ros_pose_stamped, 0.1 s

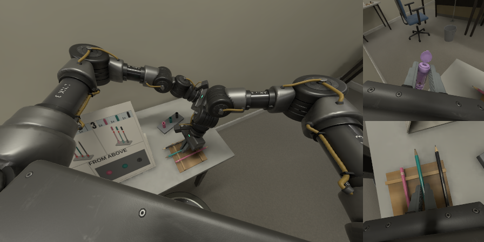R 366 71 22, -28 33 -90, 76 64 0, 7. L 547 -52 137, 0 -89 -45, -92 18 -36, 23. Base. Head 14 52. Camera 123 19 548, 60 15 -78, 25 -97 0
right_pose: {position: {x: 0.3659, y: 0.0712, z: 0.0224}, orientation: {x: -0.412, y: -0.885, z: -0.091, w: 0.200}}
right_gripper: {position: 0.0066}
left_pose: {position: {x: 0.5467, y: -0.0516, z: 0.1373}, orientation: {x: 0.467, y: -0.712, z: 0.438, w: 0.287}}
left_gripper: {position: 0.0234}
base: {forward: 0.0000, left: 0.0000, turn_left: 0.000}
head: {pan: 0.250, tilt: 0.901}

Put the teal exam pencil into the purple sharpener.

right_pose: {position: {x: 0.3656, y: 0.0711, z: 0.0226}, orientation: {x: -0.412, y: -0.885, z: -0.091, w: 0.199}}
right_gripper: {position: 0.0000}
left_pose: {position: {x: 0.5466, y: -0.0517, z: 0.1373}, orientation: {x: 0.467, y: -0.713, z: 0.438, w: 0.287}}
left_gripper: {position: 0.0000}
base: {forward: 0.0002, left: 0.0000, turn_left: 0.000}
